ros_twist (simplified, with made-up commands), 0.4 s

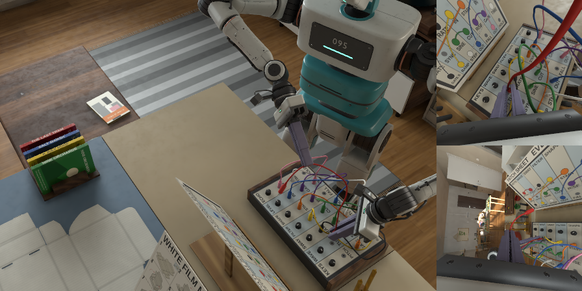R 530 131 344, 49 74 -46, -25 -38 -89, 2. L 515 254 94, 17 -47 -86, -94 -33 0, 11. Base. Camera 1320 452 1325, -53 -41 -75, -62 79 0

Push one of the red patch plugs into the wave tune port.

right_twist: {linear: {x: 0.000, y: 0.000, z: 0.000}, angular: {x: 0.00, y: 0.00, z: 0.00}}
right_gripper: {position: 0.000}
left_twist: {linear: {x: 0.020, y: 0.014, z: 0.000}, angular: {x: 0.00, y: 0.00, z: 0.00}}
left_gripper: {position: 0.000}
cmd_vel: {linear: {x: 0.000, y: 0.000}, angular: {z: 0.000}}
